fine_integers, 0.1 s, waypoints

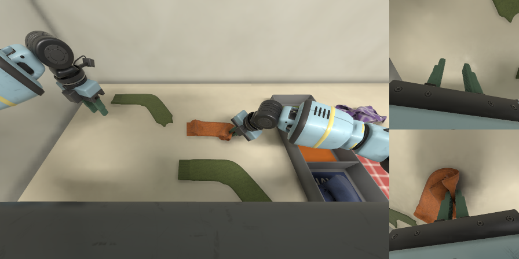R 532 -172 822, 30 29 -91, -66 -62 -42, 8. L 523 344 974, 1 -1 -100, -33 -94 1, 36. Base. Head 0 54. Camera 166 0 1346, 59 0 -81, 0 -100 0
53207,-17155,82181,-25084,10848,-2288,788,52286,34437,97398,30893,-5301,154,3631,0,0,0,5,9404

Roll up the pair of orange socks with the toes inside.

53349,-17130,82090,-25118,10857,-2281,693,52289,34393,97398,30892,-5302,152,3631,-1,-26,0,5,9282
